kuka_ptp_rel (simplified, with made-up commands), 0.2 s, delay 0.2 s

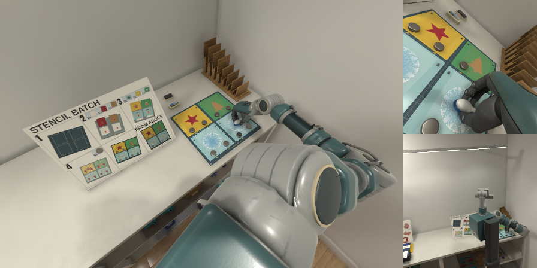R joints -46 42 42 99 66 -46 -16, 283 -550 33, 0 0 -100, 98 -19 0, 15, tips 16 28 124, 26 59 126, 6 57 125, -10 43 56, -22 42 51. Torso joints 765. Base. Head -49 57. Camera 96 -59 674, 36 -41 -84, -76 -66 0

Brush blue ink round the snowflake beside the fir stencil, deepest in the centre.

PTP_REL {A1 0.07, A2 -0.01, A3 -0.12, A4 -0.12, A5 0.00, A6 0.09, A7 -0.08}
GRIP(0.0)
